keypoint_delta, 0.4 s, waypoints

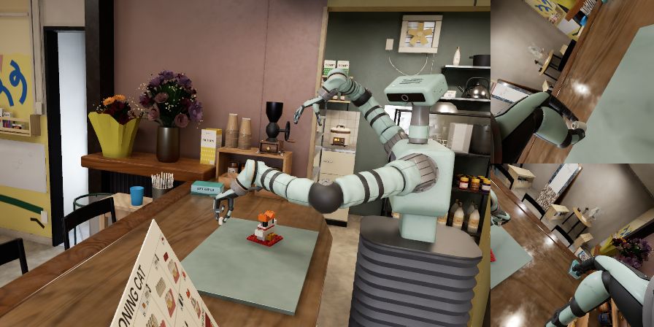R 264 105 1494, 0 100 0, -95 0 30, 81, tips 13 -10 103, 18 89 104, 3 90 105. L -55 428 1184, -10 98 -19, 91 1 -41, 4, tips 12 -27 104, 13 -51 105, 5 -37 57. Base. Camera 526, 1 19 98, 100 -6 0

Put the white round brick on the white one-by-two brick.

R500500500 L607459548492500503502501503t500493498i501506498m500500497 B500500500
